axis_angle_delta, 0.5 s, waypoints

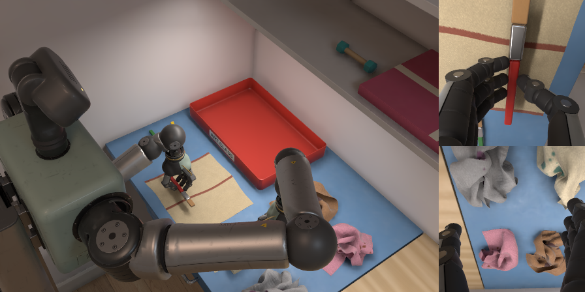R 499 -254 177, 0 0 -100, 0 100 0, 126, tips 0 -75 145, 23 74 147, 0 74 147, -23 74 147. L 430 166 46, 3 2 -100, -100 3 -3, 9, tips 0 15 145, 23 -12 147, 0 -12 147, -23 -12 147. Base. Camera -92 -763 1349, 41 55 -73, 81 -59 1

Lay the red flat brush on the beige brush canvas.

right position: 0.0 0.0 0.0
left position: 0.0 -3.2 -1.1; rotation: -0.19 0.74 -0.65 2.4; gripper: 0.0; thumb: 0.0 -0.9 -0.3; index: 0.0 0.4 -0.1; middle: 0.0 0.4 -0.1; ring: 0.0 0.4 -0.1
base: 0.0 0.0 0.0
